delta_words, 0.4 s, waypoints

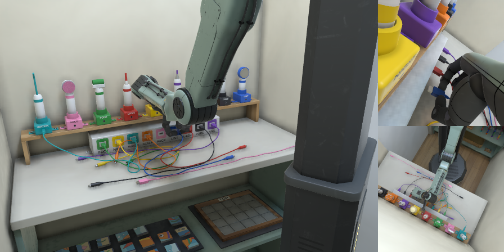R -47 493 1221, 5 100 7, 92 -8 39, 2, tips 23 41 128, 28 70 130, 8 54 74, -14 52 66. Base. Camera 533, -1 35 94, 100 2 0

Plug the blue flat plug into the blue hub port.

R right 0 close 2t502508497i499488493m500500501r500500501 B500500500
